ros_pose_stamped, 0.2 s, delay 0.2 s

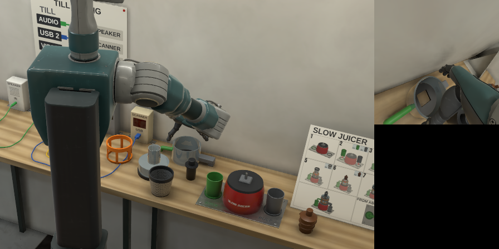R 565 -271 852, 1 0 -100, 29 -96 0, 96, tips 15 -24 117, 21 118 117, 4 118 118, -13 119 115, -28 113 96. Base. Camera -1188 -296 1989, 85 1 -52, 5 -100 6
pose: {position: {x: 0.5653, y: -0.2706, z: 0.8519}, orientation: {x: -0.989, y: -0.149, z: -0.004, w: 0.001}}
gripper: {position: 0.0960}
thumb: {thumb_x: 0.0154, thumb_y: -0.0238, thumb_z: 0.1166}
index: {index_x: 0.0215, index_y: 0.1177, index_z: 0.1168}
middle: {middle_x: 0.0042, middle_y: 0.1182, middle_z: 0.1180}
ring: {ring_x: -0.0130, ring_y: 0.1188, ring_z: 0.1145}
little: {little_x: -0.0279, little_y: 0.1127, little_z: 0.0962}
base: {forward: 0.0000, left: 0.0000, turn_left: 0.000}

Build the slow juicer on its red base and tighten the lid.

pose: {position: {x: 0.5663, y: -0.2713, z: 0.8228}, orientation: {x: -0.989, y: -0.149, z: -0.005, w: 0.001}}
thumb: {thumb_x: 0.0154, thumb_y: -0.0117, thumb_z: 0.1229}
index: {index_x: 0.0214, index_y: 0.1038, index_z: 0.1246}
middle: {middle_x: 0.0042, middle_y: 0.1042, middle_z: 0.1253}
ring: {ring_x: -0.0129, ring_y: 0.1043, ring_z: 0.1218}
little: {little_x: -0.0279, little_y: 0.0960, little_z: 0.1067}
base: {forward: 0.0001, left: 0.0000, turn_left: 0.000}
